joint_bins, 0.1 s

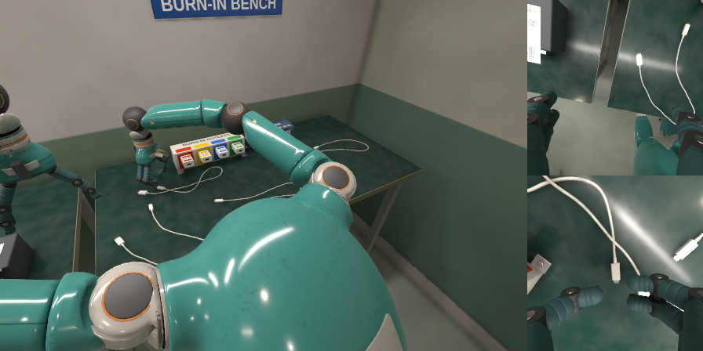R joints 141 23 -98 52 -65 85 109, 606 58 44, 2 -2 -100, -58 81 -3, 23, tips 0 -21 129, 12 19 130, -12 19 131. L joints 141 97 -67 113 -56 115 -33, 391 301 224, -1 0 -100, 0 -100 0, 126, tips 0 75 145, 12 -74 147, -12 -74 147. Torso joints 297. Base. Camera -158 182 600, 62 -49 -62, -61 -79 2

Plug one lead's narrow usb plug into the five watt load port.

125 127 127 128 126 125 128 47 128 128 128 128 128 128 128 128 128 128 128 128 128 128 128 128 255 128 128 128 128 128 128 128 128 128 128 128 128 128
